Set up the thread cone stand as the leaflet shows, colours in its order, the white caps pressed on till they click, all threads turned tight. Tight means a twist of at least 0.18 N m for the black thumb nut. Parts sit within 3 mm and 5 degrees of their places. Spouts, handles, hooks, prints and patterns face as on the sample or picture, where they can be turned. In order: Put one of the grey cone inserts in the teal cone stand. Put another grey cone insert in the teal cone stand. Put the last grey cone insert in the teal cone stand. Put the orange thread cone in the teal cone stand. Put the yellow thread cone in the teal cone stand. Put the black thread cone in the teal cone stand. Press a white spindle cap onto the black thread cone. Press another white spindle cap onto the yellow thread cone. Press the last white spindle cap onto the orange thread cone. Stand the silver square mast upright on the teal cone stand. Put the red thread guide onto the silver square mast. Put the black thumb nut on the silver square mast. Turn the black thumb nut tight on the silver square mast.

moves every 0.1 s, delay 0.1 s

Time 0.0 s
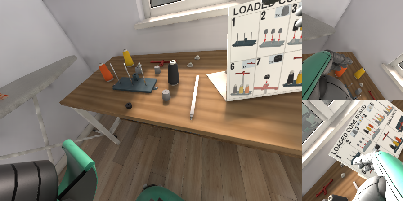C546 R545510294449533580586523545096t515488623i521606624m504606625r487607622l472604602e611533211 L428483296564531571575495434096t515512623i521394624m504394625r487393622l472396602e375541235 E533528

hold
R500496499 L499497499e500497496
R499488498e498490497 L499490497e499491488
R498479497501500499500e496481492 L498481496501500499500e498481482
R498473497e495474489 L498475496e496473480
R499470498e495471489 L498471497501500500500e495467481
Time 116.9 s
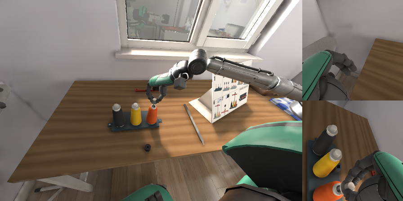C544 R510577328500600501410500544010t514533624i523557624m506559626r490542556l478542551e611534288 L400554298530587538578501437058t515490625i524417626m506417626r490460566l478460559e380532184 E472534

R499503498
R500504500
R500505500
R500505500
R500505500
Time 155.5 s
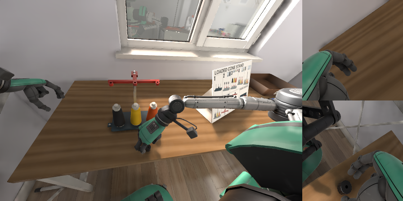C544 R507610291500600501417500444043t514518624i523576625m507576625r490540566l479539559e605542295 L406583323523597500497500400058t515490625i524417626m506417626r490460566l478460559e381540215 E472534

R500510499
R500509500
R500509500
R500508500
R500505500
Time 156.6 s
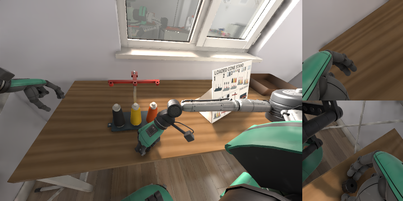C544 R507615291500600500417500444026t515527624i523568625m507568625r490540566l479539559e604544296 L406583323523597500497500400058t515490625i524417626m506417626r490460566l478460559e381540215 E472534

Rt500503499i499500500m500499500r500500499
R500499500t501508497i500500499m499498498r500500497l500500498
Rt501513496i499498499m499496497
Rt501511497i500496499r500500497l501500497
Ri499494499m500492498r500500497
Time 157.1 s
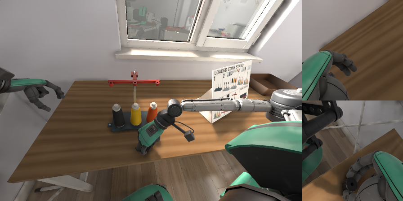C544 R507614291500600500417500444022t516530623i523567625m506567625r490540564l479540557e605544296 L406583323523597500497500400058t515490625i524417626m506417626r490460566l478460559e381540215 E472534

R500498500t500508498i500495499m500493498r500500497l501501498
R500493500t500506499i500497499m500495499r500500497l500500498
R499485500r500500497l500500498
R497473502l500500498
R495462505t500508498r500501497l500501498
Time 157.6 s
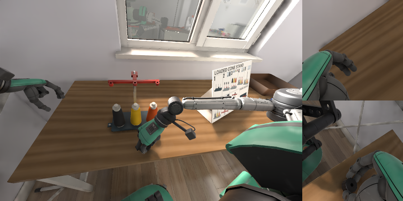C544 R507609291500600501417500444023t515529624i524566625m506567625r490540559l479540554e605542295 L406583323523597500497500400058t515490625i524417626m506417626r490460566l478460559e381540215 E472534

R492454508
R490450509t500509498i499496500m500494498l500501498
R488448510t500511497i499495499m500493498r499501499
R488448511t500512497l500501499
R487448512r500501499e486490515
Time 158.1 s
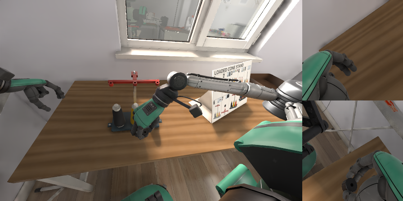C544 R502586296500600501417501444022t515529624i523565625m506566625r490541557l478541551e603539298 L406583323523597500497500400058t515490625i524417626m506417626r490460566l478460559e381540215 E472534

R487448512499499500500t501513497i499495499m500492498r500502499
R486449513m500492497
R486450514
R486450516
R485451519500501500500e473485517
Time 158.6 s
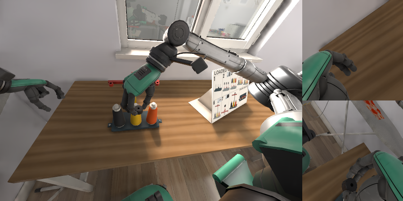C544 R494557304500600500418500443022t515529624i523565625m506566625r490543556l478542551e591534309 L406583323523597500497500400058t515490625i524417626m506417626r490460566l478460559e381540215 E472534

R484454524
R484458528500502500500
R483465534500502500500
R483472541501503500500
R484481546e468488510
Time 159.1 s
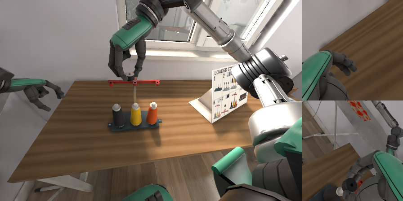C544 R487539318500600499416500446022t515529624i523565625m506566625r490543556l478542551e578528315 L406583323523597500497500400058t515490625i524417626m506417626r490460566l478460559e381540215 E472534

R486488549e469488508
R489498547500499500500
R493505542501498500500
R498511532501498500500
R502513521501498500500
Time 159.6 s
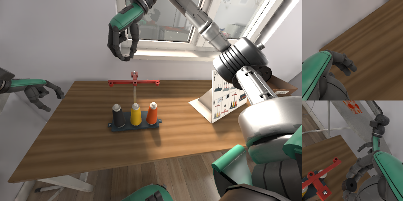C544 R481536342500600500417500445022t515529624i523565625m506566625r490543556l478542551e562524319 L406583323523597500497500400058t515490625i524417626m506417626r490460566l478460559e381540215 E472534

R504513508
R505510500
R504505497
hold
hold
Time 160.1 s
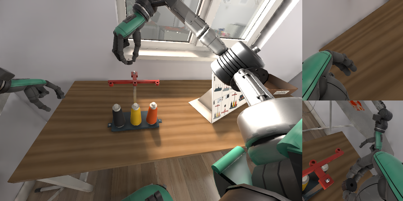C544 R483541344500600500417500444022t515529624i523565625m506566625r490543556l478542551e563526319 L406583323523597500497500400058t515490625i524417626m506417626r490460566l478460559e381540215 E472534

hold
R504501496
R508502491
R513503486
R514504484
R512504487e519501495
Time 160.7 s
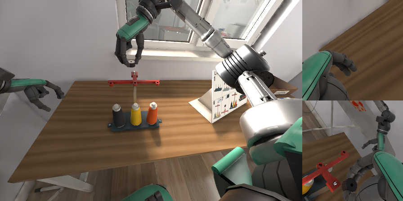C544 R487542339500600501417500444022t515529624i523565625m506566625r490543556l478542551e569528318 L406583323523597500497500400058t515490625i524417626m506417626r490460566l478460559e381540215 E472534

R508502491e513499496
R504500495
hold
hold
Rt500512496
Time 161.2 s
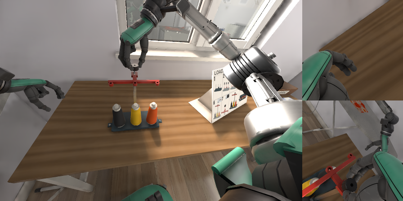C544 R489543336500600500417500444022t515529624i523565625m506566625r490543556l478542551e573528317 L406583323523597500497500400058t515490625i524417626m506417626r490460566l478460559e381540215 E472534

R500500500
R500501500
R500502500
R500502500
R499502500
R499502499
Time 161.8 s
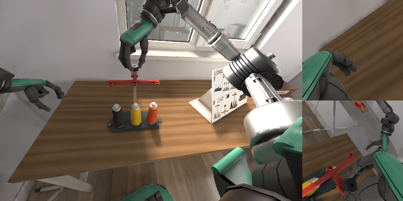C544 R489544337500600500417500444022t515529624i523565625m506566625r490543556l478542551e573529317 L406583323523597500497500400058t515490625i524417626m506417626r490460566l478460559e381540215 E472534

R499503499
R500503500
R500503500
R500504500
R500500500
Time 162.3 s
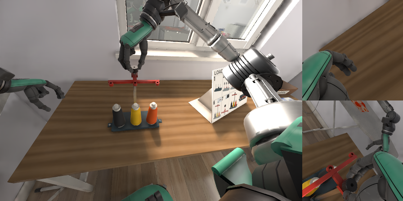C544 R489545336500600500417500444022t515529624i523565625m506566625r490543556l478542551e573529317 L406583323523597500497500400058t515490625i524417626m506417626r490460566l478460559e381540215 E472534

hold
hold
hold
hold
hold
hold
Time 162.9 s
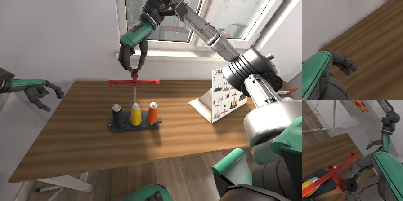C544 R489545337500600500417500444022t515529624i523565625m506566625r490543556l478542551e573529317 L406583323523597500497500400058t515490625i524417626m506417626r490460566l478460559e381540215 E472534

R500501500
R501503500
R501505499
R500500500
hold
R500500501
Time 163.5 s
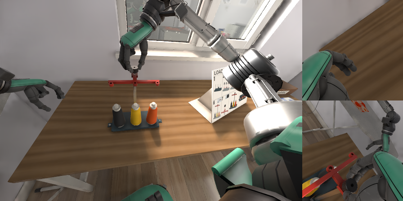C544 R489545337500600500417500444022t514529624i523565625m506566625r490543556l478542551e573529317 L406583323523597500497500400058t515490625i524417626m506417626r490460566l478460559e381540215 E472534

hold
hold
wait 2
R500500500500502500500t502520494i499491497m500489496
R500500500500505500500t503527490i499488496m500486494
R500500500500514500500t503528490
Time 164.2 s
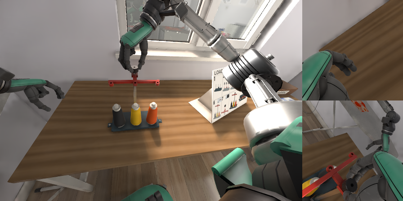C544 R489545336500600500417500445021t514529624i523564625m506566625r490543556l478542551e573529317 L406583323523597500497500400058t515490625i524417626m506417626r490460566l478460559e381540215 E472534

R501500500500525500500
R501500500500539500500t502520494i498492498m499489496
R501500500500549501500t502517495i498493498m499490496
R500500500500554501500e526491486
R500500500499555501500t502518495
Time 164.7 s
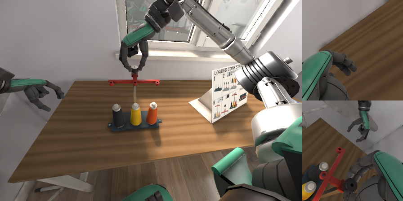C544 R489545337501600500400501494021t514529624i523564625m506566625r490543556l478542551e583529313 L406583323523597500497500400058t515490625i524417626m506417626r490460566l478460559e381540215 E472534

R499500500499555501500
R499500500500555501500
R499499500500555500500t501517495m500491497
R500499500500556500500t501516495i499493498e472482511
R499499500500556500500i499494498
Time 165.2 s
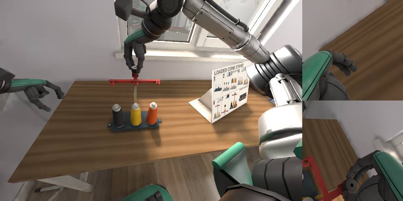C544 R489545337500600499447501585021t515529624i523564625m506566625r490543556l478542551e581522312 L406583323523597500497500400058t515490625i524417626m506417626r490460566l478460559e381540215 E472534

R499499500500552500500t501515496e462479511
R499499500500534500500m500491497
hold
Rt501517495i499493498
hold
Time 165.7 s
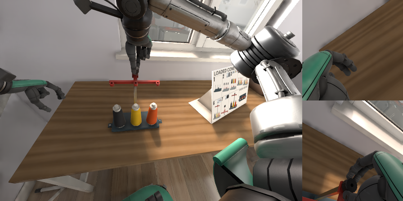C544 R489546337500600500503500600021t515529624i523564625m506566625r490543556l478542551e571517316 L406584323523597500497500400058t515490625i524417626m506417626r490460566l478460559e382541215 E472534

hold
hold
R500500499500498500500t501512497i500495499m500493498
R501500499500495500500t500504499i500498500m500498499
R501500500500486500500t500499500i500501500m500501500
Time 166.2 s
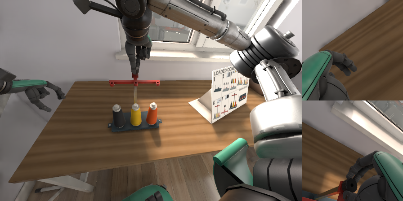C544 R489546337500600500501500600022t514529624i523565625m506566625r490543556l478542551e572517315 L406584323523597500497500400058t515490625i524417626m506417626r490460566l478460559e381541215 E472534

R501499500500475500500t500499500m500501500
R501500500500460500500t500498500i500502500m500502500e531511490
R501500500500449500500t500498500i500503500m500502500
R501501500500443500500t500494500i500505500m500505500r500499501l500499501
R500501500501442500500i500505500m500504500r500499502l500500503
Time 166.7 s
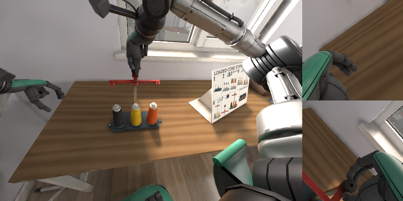C544 R489545337501600499442501582028t514526624i523568625m506569625r490543556l478542551e585523311 L406583323523597500497500400058t515490625i524417626m506417626r490460566l478460559e381540215 E472534

R500502500501441501500t501497500i500503500r500498506l500499504e512512495
R500502500500441501500r500499504l501497504
R500502500500442500500r500499507l501498505
R500502499500442500500
R500502499500442500500r500499503
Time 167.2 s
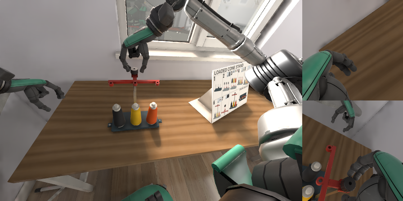C544 R489546337501600500400501492035t515522624i523572625m506572625r490541563l479539557e582528313 L406583323523597500497500400058t515490625i524417626m506417626r490460566l478460559e381540215 E472534

R499502499500441500500r500500502l500500502e457501517
R499502499500441499500
R499500499501445499500
R500500499500464499500
hold
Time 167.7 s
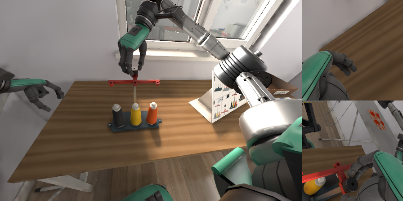C544 R489547336499600500452499412035t515522624i523572625m506572625r490541566l478539560e561528319 L406583323523597500497500400058t515490625i524417626m506417626r490460566l478460559e381540215 E472534

hold
hold
hold
hold
R499499500500502500500t500505500i500496500m500495500
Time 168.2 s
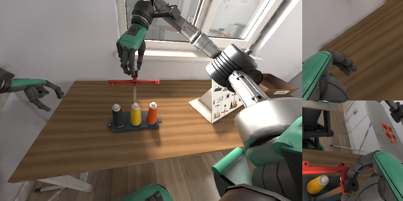C544 R489547336500600499456500410035t515522624i523572625m506572625r490541566l478539560e560528320 L406583323523597500497500400058t515490625i524417626m506417626r490460566l478460559e381540215 E472534

R500499500500505500500
R501500500500514500500t500505500m500495500
R501500500500525500500t500504500i500497500m500495500e525500495
R500499500500540501500t500503500i500497500
R500499500500552501500t500501500i500501501m500499500
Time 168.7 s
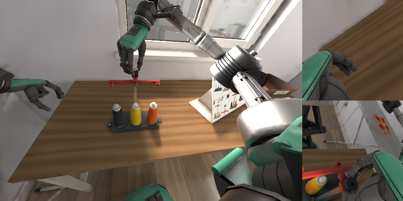C544 R489547336501600500440500420025t515527624i523567625m506567626r490541566l478539560e565529319 L406583323523597500497500400058t515490625i524417626m506417626r490460566l478460559e381540215 E472534

R501499500500557501500t502516495i499495498m500494497r500500498l501500498e547498483
R501499500500558501500t504530489i498488496m500487494r500500497l501500497
R500499500500558501500t505530488i498486495m500486493
R499498499500559501500t505527490i498485496m500486494r500500497l501500497
R499498499500559501500t504525490i498486496r500500497
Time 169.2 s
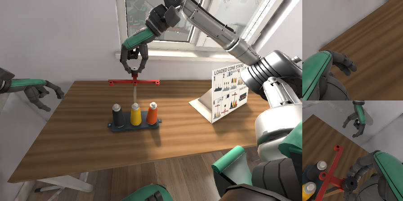C544 R489547337501600500401501515020t514530624i523567625m506565625r490540563l479539557e587527310 L406583323523597500497500400058t515490625i524417626m506417626r490460566l478460559e381540215 E472534

R499498499500558501500t504524491m499487495l500500498e498485499
R498498500500558501500t504522493i499488497m499489496r500500497l500500498
R498498500500559500500t504519494i499489497m499490496l500500498
R499498500500559500500t503517495i499490498m500491497r500501497l500501498
R499498501501555499500t503515496i498492498m500493498r500501497l500501498e457481514
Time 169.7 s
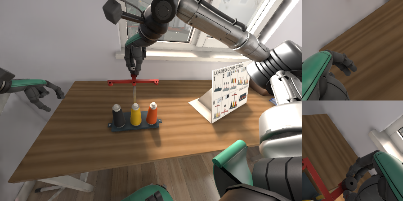C544 R488547337499600499462501592021t515530624i524566625m506564625r490540559l479539554e579520313 L406583323523597500497500400058t515490625i524417626m506417626r490460566l478460559e381541215 E472534

R499498500501536499500t503513496i498493498m500494498
R500498499501515499500t503511497i499494498m500495498r499501498l500501499
Rt502508498i499496499m500496499l500501499
Rt502506499m500497499r499501499
R500499500r500501500
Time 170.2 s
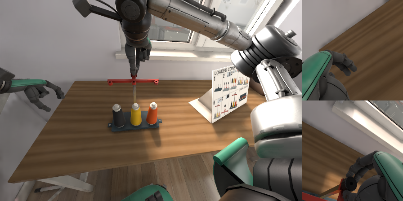C544 R488547337499600500503500600022t515529624i524567625m506565625r490542556l478541552e571516315 L406583323523597500497500400058t515490625i524417626m506417626r490460566l478460559e381540215 E472534

hold
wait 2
R500498500
hold
hold
R500499499
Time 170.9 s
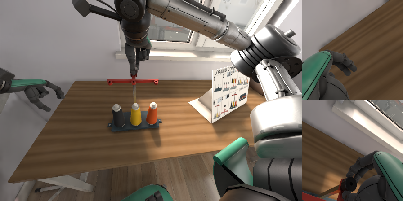C544 R488547337500600500503500600023t515528625i523567625m506565625r490542557l478541551e571516315 L406583323523597500497500400058t515490625i524417626m506417626r490460566l478460559e381540215 E472534

R500499499500499500500t501503499i500498499m500499499
R500499499500498500500t500499500i500499500m500499500
R500499500500491500500i500501500m500501500
R500499500500481500500t500499500i500502500m500502500
R501499500500467500500t500498500i500503500m500503500
R501499499500454500500t500497500i500503500m500503500e536512488
